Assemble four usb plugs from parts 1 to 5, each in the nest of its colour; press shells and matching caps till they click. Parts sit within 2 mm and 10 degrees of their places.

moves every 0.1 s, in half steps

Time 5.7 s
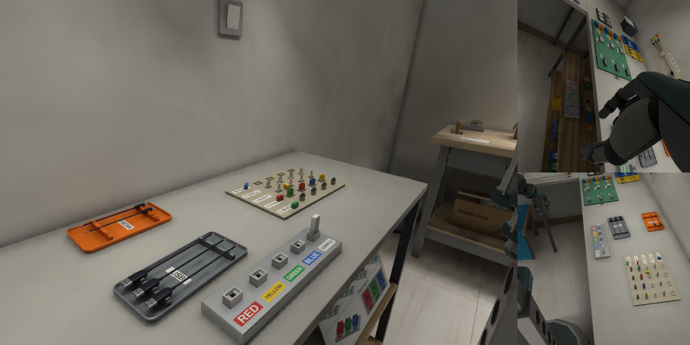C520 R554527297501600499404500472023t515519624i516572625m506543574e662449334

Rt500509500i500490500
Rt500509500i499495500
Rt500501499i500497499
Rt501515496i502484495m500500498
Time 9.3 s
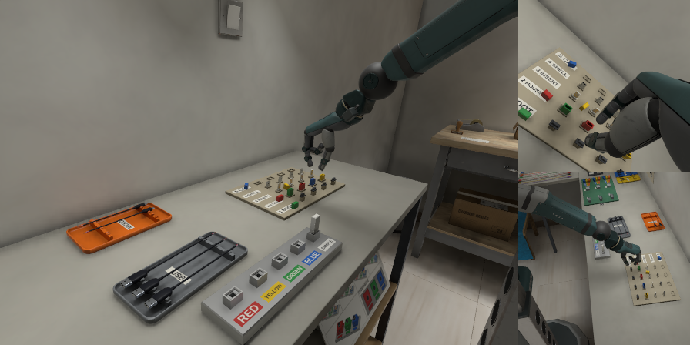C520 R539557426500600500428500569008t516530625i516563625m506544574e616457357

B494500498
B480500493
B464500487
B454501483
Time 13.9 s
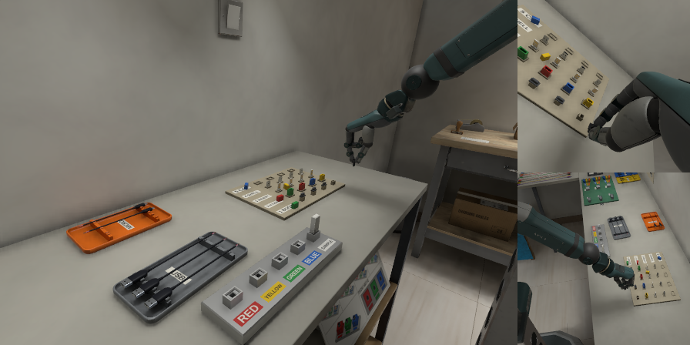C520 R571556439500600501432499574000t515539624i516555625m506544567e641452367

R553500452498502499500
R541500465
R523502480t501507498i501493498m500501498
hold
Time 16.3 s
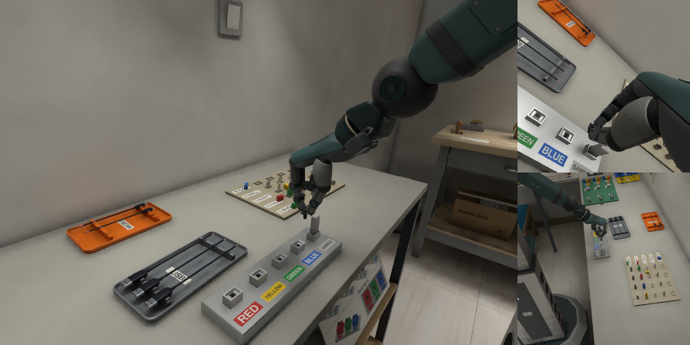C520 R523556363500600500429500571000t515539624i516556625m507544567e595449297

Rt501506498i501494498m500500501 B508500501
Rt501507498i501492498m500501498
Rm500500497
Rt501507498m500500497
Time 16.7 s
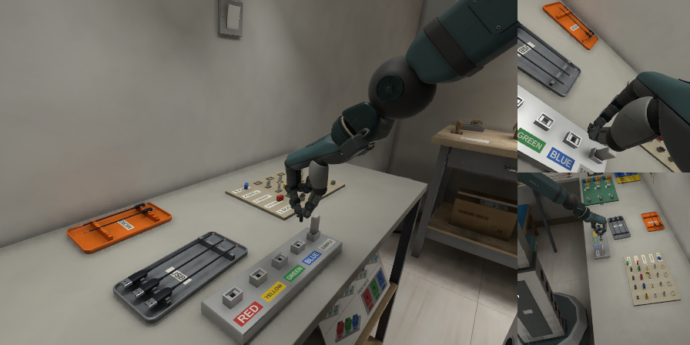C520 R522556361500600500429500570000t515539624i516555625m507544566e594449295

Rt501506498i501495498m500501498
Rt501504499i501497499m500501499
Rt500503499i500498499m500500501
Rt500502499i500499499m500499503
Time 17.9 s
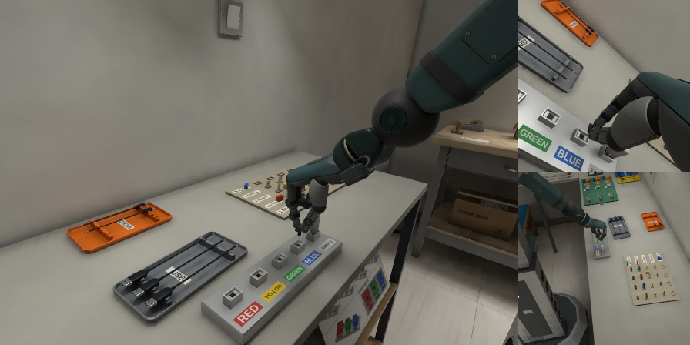C520 R522565361496600503430495572000t515539624i516555625m507544566e590450299

R500524500t500503499i500498499m500501499
R500514500500500500500m500500501
Rt500502499i500498499m500500503
hold
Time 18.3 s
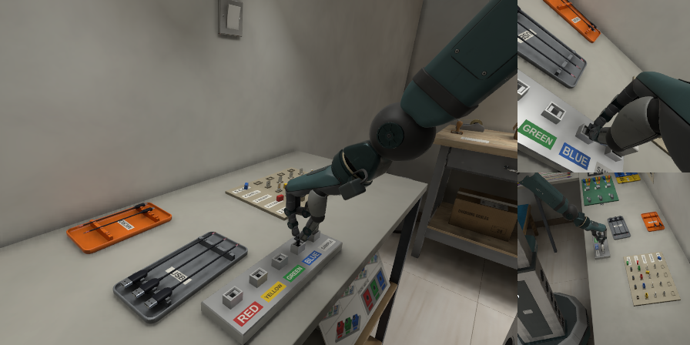C520 R522568362495600503430495572000t515539624i516556625m507544566e588451301

Rt501504499i501496499
Rt501507498i501493498m500500499
R500500500498500499500t501508498m500500497
R500502500t501507498
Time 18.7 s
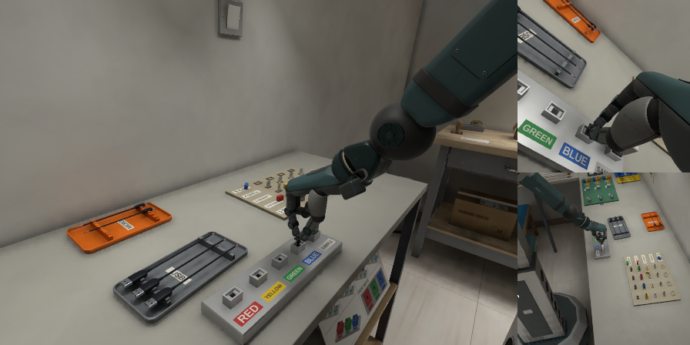C520 R522568362496600503430495572000t515540624i516555625m507544566e588451300

R500506500498500499500t501505498i501495498m500500498
R500510500t501503499i501496499
R500512500t500502499i500498499m500500501
R500512500t500504499i500497499m499500502
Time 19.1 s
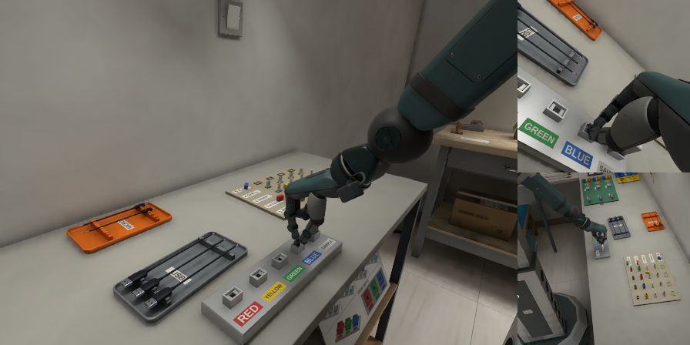C520 R522570361496600502431496572000t515539624i516555625m507544564e587452302

R500508500t500503499i500497499
Rt501505499i501495499
Rt501506499i501495498
Rt501504499i501496498m500500499
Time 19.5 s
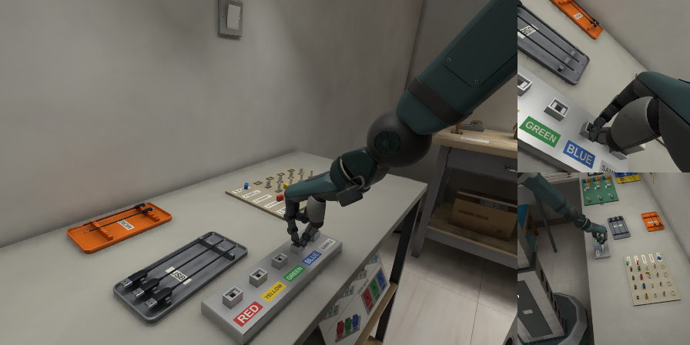C520 R522571362496600502431496572000t515539624i516555625m506544566e587452302

Rt500503499i500497499m501500500
Rt500501500i500499500m501500500
Rt500499500i500501501m500500501
Rt500497500i500503500m499500500
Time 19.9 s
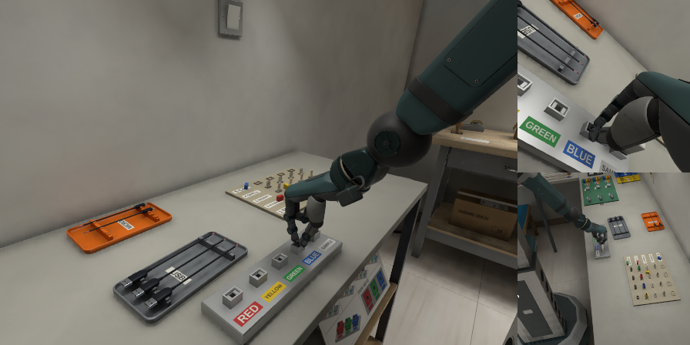C520 R522571361496600502431496572000t515539624i516556626m507544566e587452302

Rt500495500i499504500
Rt500491500i499508500m500500502
Ri499506500m500501503
Rt500496500m500501504
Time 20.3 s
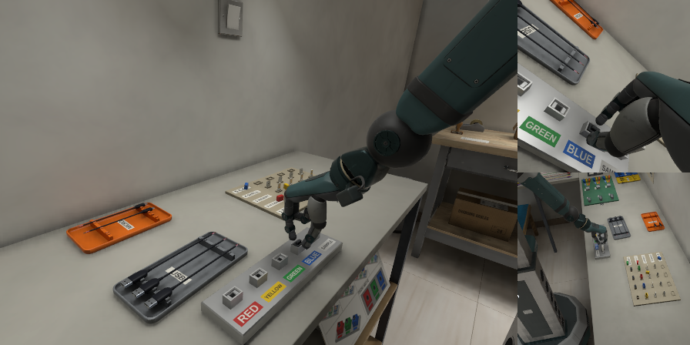C520 R522571361496600502431496572007t515531624i515563625m506545568e587452302

Rm500500502
Rm500500502
R500498500m500500502
R500484500m500500502
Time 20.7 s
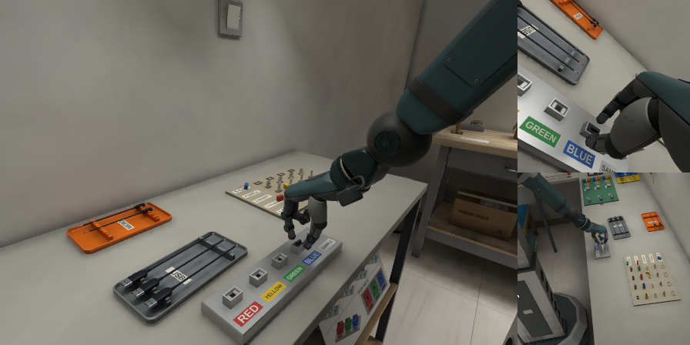C520 R522570361496600502431496572009t515530624i515564625m506545571e587452302

R499466502
R493446508m500500501
R484436516499500497500m500499501
R464448535499498497500
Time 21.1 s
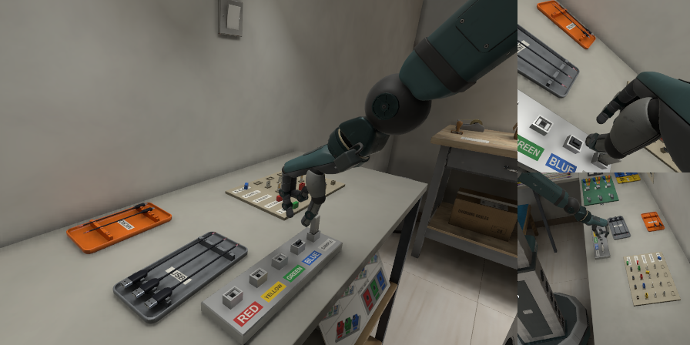C520 R519559364497600502430497572009t515530624i515564625m506544573e591450298

R443468553499498497500m500499501
R434488563497498495500m500500501
R435496561m500500501
R446500552
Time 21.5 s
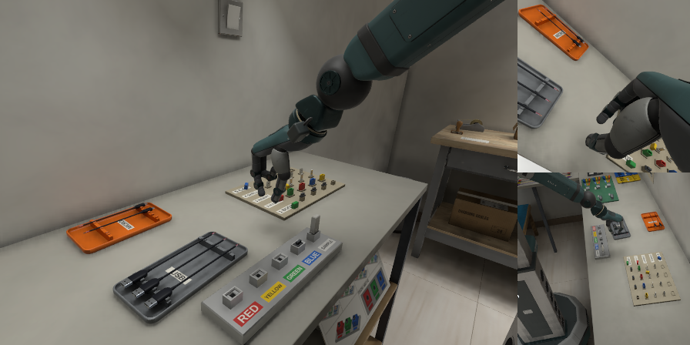C520 R506556377500600500429500571009t515530624i515564625m506544574e583454306

R458500541500498500500
R476500524
R491500508500500500500
hold
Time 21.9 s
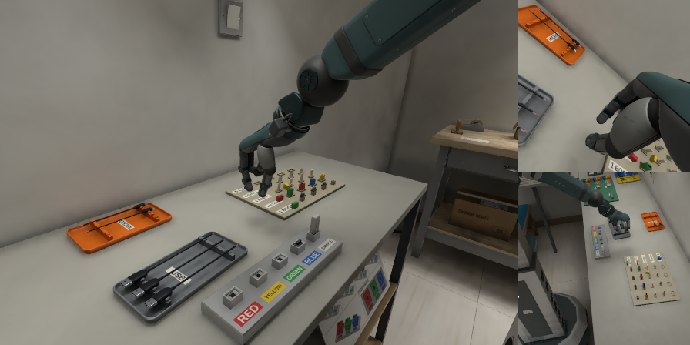C520 R502556381500600500429500571009t515530624i515564625m506544574e578457311

hold
hold
B494500500
B483500499
B471500497
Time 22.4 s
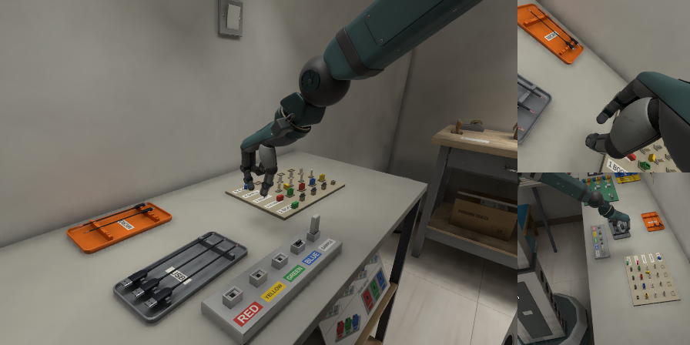C520 R503556383500600500429500571009t515530624i515564625m506544574e580457313

B460500496
B450500495
B442500494
B437501494
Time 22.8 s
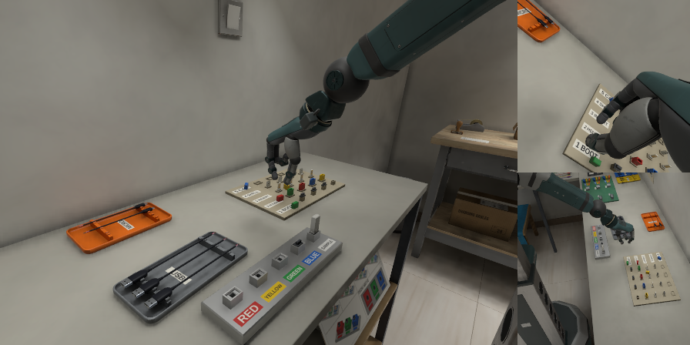C520 R515556398500600500430500571009t515530624i515564625m506544574e593457329

B435501494
B436500495
B440500496
B447500495
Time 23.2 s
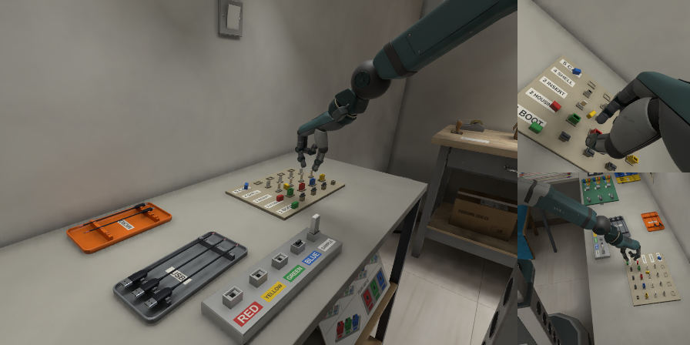C520 R537556424500600500431500573009t515530624i515564625m506544574e611457351

B455500496
B464500497
B476500497
B489500498
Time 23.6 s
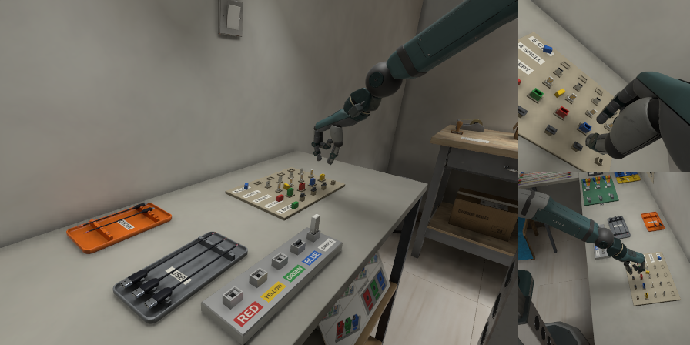C520 R548556438500600500432500573009t515530624i515564625m506544574e621457364

hold
hold
hold
hold
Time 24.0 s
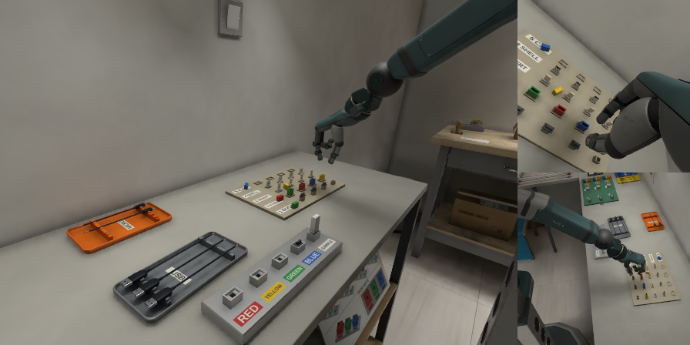C520 R548556438500600500432500573009t515530624i515564625m506544574e622457364

R503522503
R506546506500502500500
R510556509
R508554509500502500500
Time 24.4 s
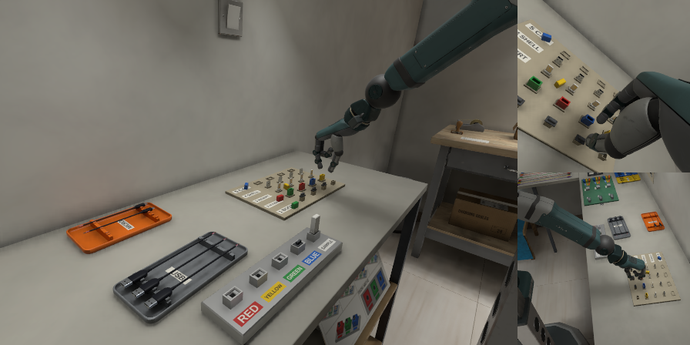C520 R549563439500600500433500574009t515530624i515564625m506544574e619459367

R505548504
R502540501
R502528501
R502520501
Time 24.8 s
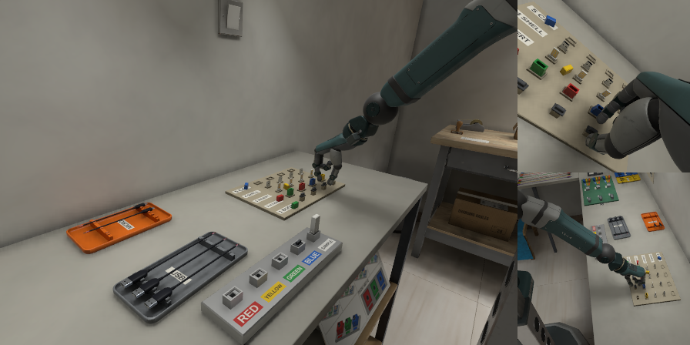C520 R550573439500600500433500574009t515530624i515564625m506544574e616462371

hold
R500504500
R500500500
hold
Rt500505500i500495500
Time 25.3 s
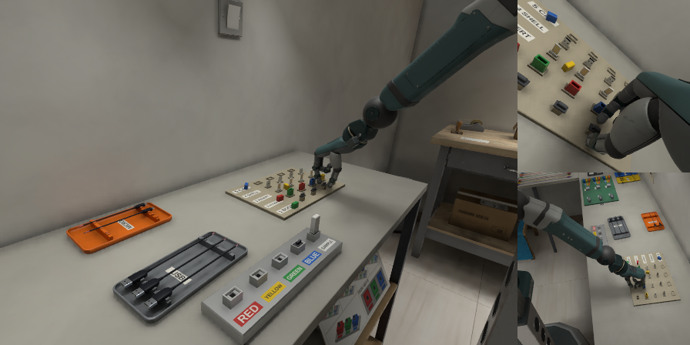C520 R550574440500600500433500574009t515530624i515564625m506544574e616463372

hold
Rt500505500i500495500
Ri500497500
Rt501504499i501495499m500500499
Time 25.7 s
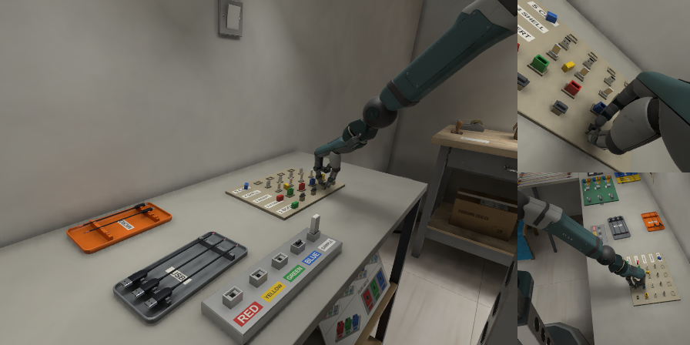C520 R550574440500600500433500574001t515535624i516559626m506544574e616463372

Rt500502500i500497500m500500501
Rt500503499i500496499m500499500
Rt500506498i501494498m500500497
Rm500500497
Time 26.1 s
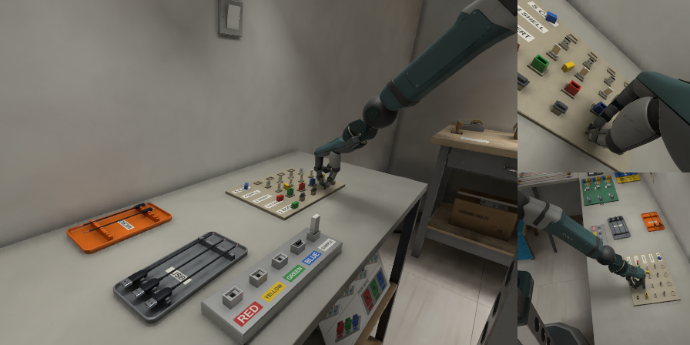C520 R550574440500600500433500574000t515537624i516556625m506543574e616463372

Rt501506498i501495498m500500497
Rt501505499m500500497
R500500500m500500497
R500498500m500500497
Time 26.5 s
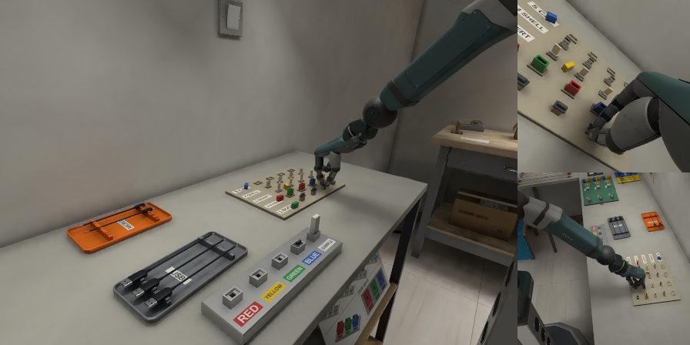C520 R550574440500600500433500574000t515538624i516555625m506544570e616463372

R500494500m500500497
R500488500
R500472500
R503454499
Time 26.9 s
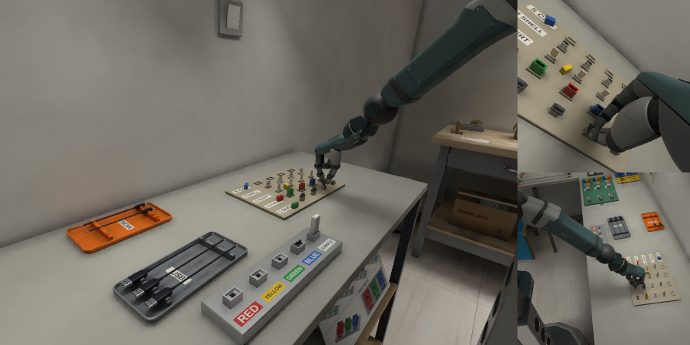C520 R550571440500600500433500574000t515538624i516555625m507544566e617462370

R509438490
R517430478
R534444458
R548468440
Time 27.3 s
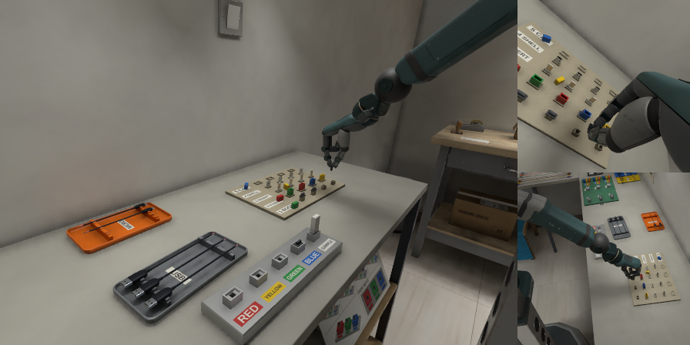C520 R554558435500600500433500574000t515538624i516555625m507544566e625455362

R555486431
R553496433
R545500445
R534500458
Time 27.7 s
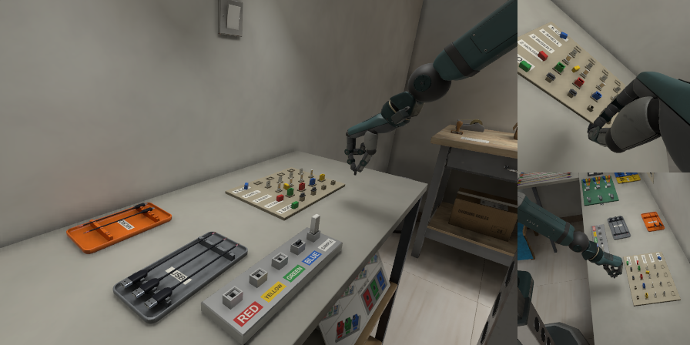C520 R565556421499600500433499574000t515538624i516555625m507544566e635450350

R518502476
hold
R500500500
R499500502500500500500
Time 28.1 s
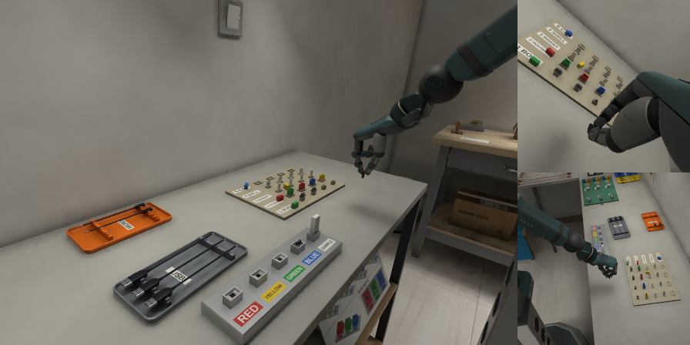C520 R568556418500600500433500574000t515538624i516555625m507544566e637449348

hold
R500500500
hold
B506500500
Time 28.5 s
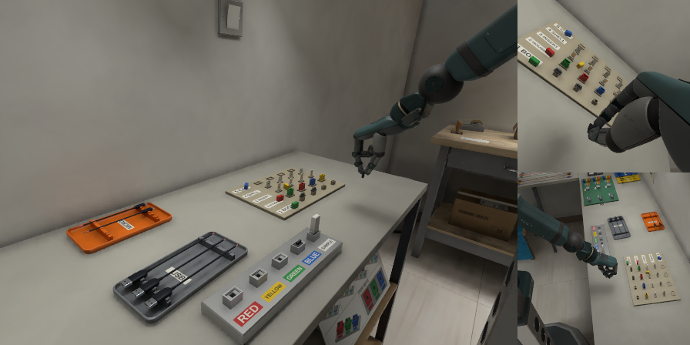C520 R568556418500600500433500574000t515538624i516555625m507544566e637449348

B516500500
R497500497 B527500501
B537500502
B546500502
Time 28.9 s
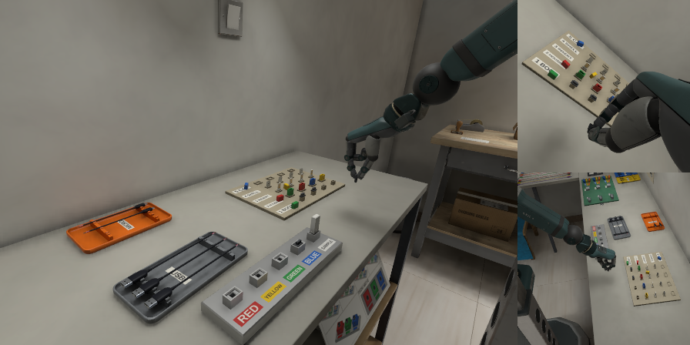C520 R559556408499600500433500574000t515538624i516555625m507544566e630449340

B554500502
B560500503
B565500503
B567500503
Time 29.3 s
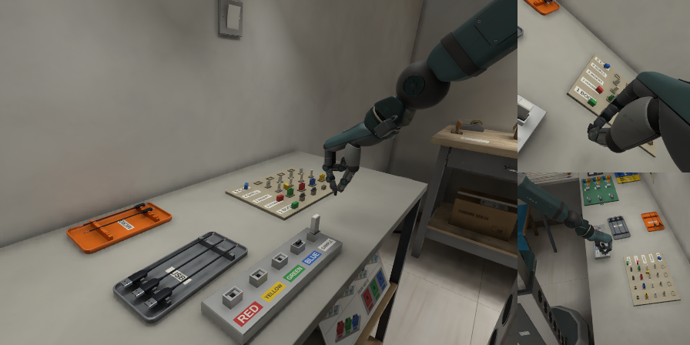C520 R541556387500600500432500574000t515538624i516555625m507544566e613449321

B567500503
B565500503
B562500503
B556500503
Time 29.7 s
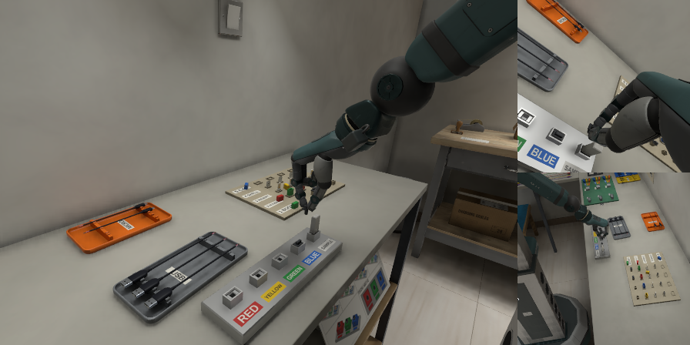C520 R523556365500600500432500573000t515538624i516555625m507544566e595449299

B548500502
B540500502
B531500501
B520500501
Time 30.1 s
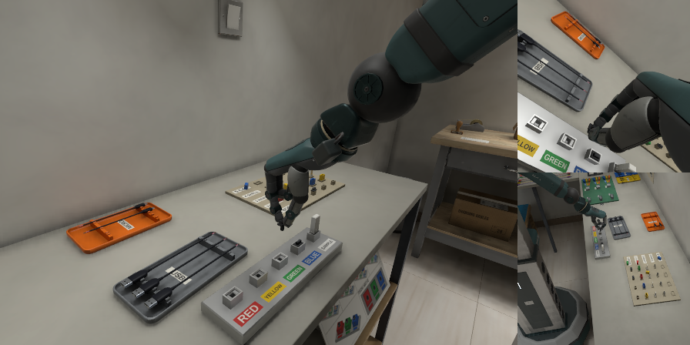C520 R512556352500600500431500573000t515538624i516555625m507544566e584449285

B509500500
hold
Rt501506498i500497499
hold
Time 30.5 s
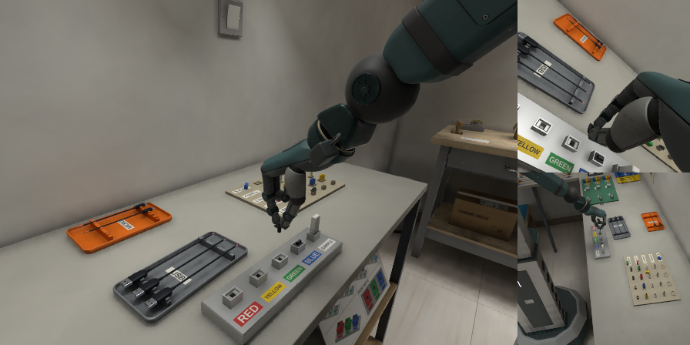C520 R512556352500600500431500573000t515539624i516555625m507544566e582449283

hold
R503520499 B500500500
R504538499
R504544499499500497500
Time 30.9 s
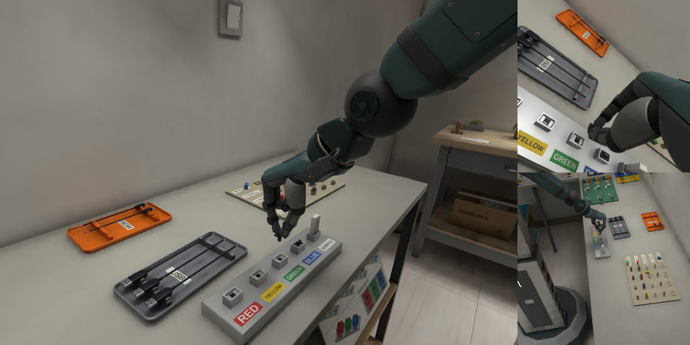C520 R512561351500600500431500573000t515539624i516555625m507544566e580450285

R505540497
R505532497500500500500
R503524499
R500514500
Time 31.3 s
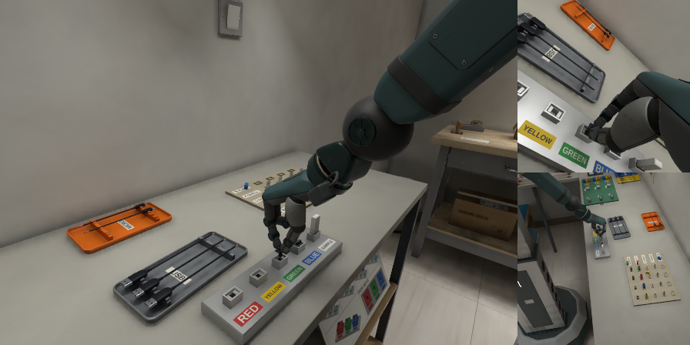C520 R513568351500600499431501573000t515539624i516555625m507544566e577451289

hold
hold
hold
R501500498503500503500
R503502499506500506500
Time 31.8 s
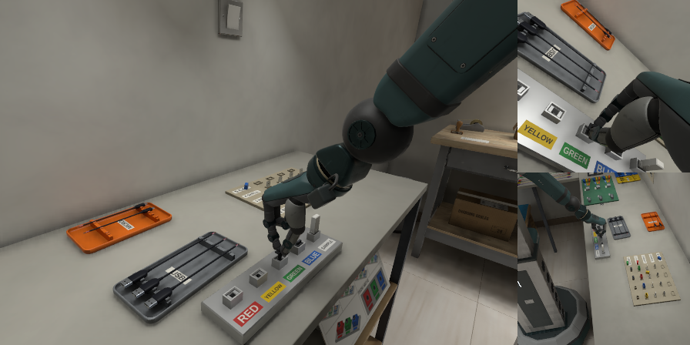C520 R513568351500600500431500573000t515539624i516555625m507544566e577451289

R503506499
R502510501503500503500
R500514500
R500512500500500500500
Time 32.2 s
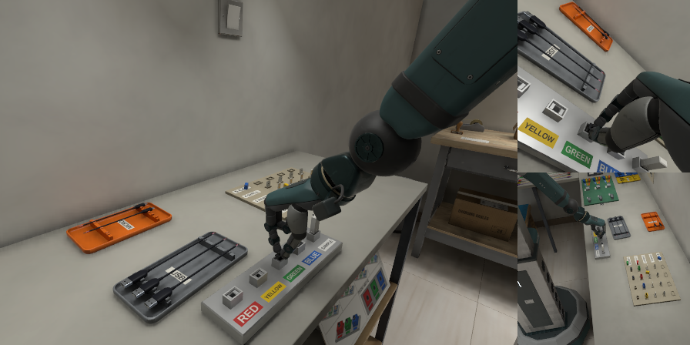C520 R513570351497600503431495573000t515539624i516555625m507544566e576451290

hold
hold
hold
Rt500502499i500498499
